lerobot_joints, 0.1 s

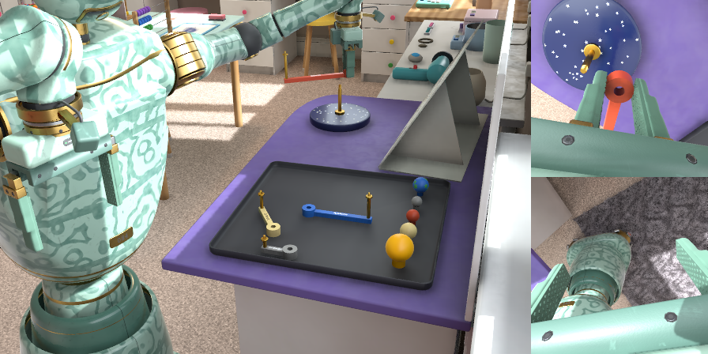R joints 141 59 -97 114 -108 128 -168, 450 -238 295, 0 0 -100, 0 -100 0, 110. L joints 134 109 -89 74 132 -148 64, 258 765 159, 2 0 -100, 68 -74 1, 27. Torso joints 209. Base. Camera 1030 -595 671, -55 69 -47, 80 60 -5
{"right_j1.pos": 140.6, "right_j2.pos": 58.7, "right_j3.pos": -96.8, "right_j4.pos": 114.2, "right_j5.pos": -108.3, "right_j6.pos": 128.3, "right_j7.pos": -168.1, "right_grip.pos": 100, "left_j1.pos": 133.9, "left_j2.pos": 108.6, "left_j3.pos": -88.7, "left_j4.pos": 74.4, "left_j5.pos": 131.9, "left_j6.pos": -148.0, "left_j7.pos": 64.3, "left_grip.pos": 25, "t1.pos": 208.8, "forward.pos": 0.0, "left.pos": 0.0, "turn_left.pos": 0.0}

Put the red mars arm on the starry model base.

{"right_j1.pos": 140.6, "right_j2.pos": 58.7, "right_j3.pos": -96.8, "right_j4.pos": 114.1, "right_j5.pos": -108.3, "right_j6.pos": 128.3, "right_j7.pos": -168.1, "right_grip.pos": 100, "left_j1.pos": 136.2, "left_j2.pos": 107.4, "left_j3.pos": -87.9, "left_j4.pos": 65.6, "left_j5.pos": 126.2, "left_j6.pos": -147.7, "left_j7.pos": 55.5, "left_grip.pos": 15, "t1.pos": 208.8, "forward.pos": 0.0, "left.pos": -0.2, "turn_left.pos": 0.0}
